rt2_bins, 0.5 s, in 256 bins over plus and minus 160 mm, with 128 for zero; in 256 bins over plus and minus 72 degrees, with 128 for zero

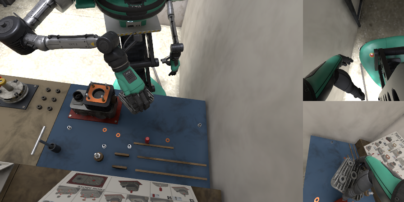R 459 -67 978, 0 0 -100, 87 50 0, 96, tips 15 -10 123, 21 107 123, 4 107 125, -12 105 122, -28 102 104. L 74 213 636, -60 -27 -76, -63 -43 65, 96, tips 15 12 123, 21 -106 124, 4 -106 125, -13 -107 122, -28 -104 102. Base. Camera 779 -118 1522, -46 16 -87, 23 97 6

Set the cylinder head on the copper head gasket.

0 98 69 146 127 127 165 23 129 128 128 128 128 128 128 128 128 128 129 128 128 128 128 128 128 128 128 128 128 0 128 128 128 128 128 128 128 128 128 128 128 128 128 128 128 128 128 128
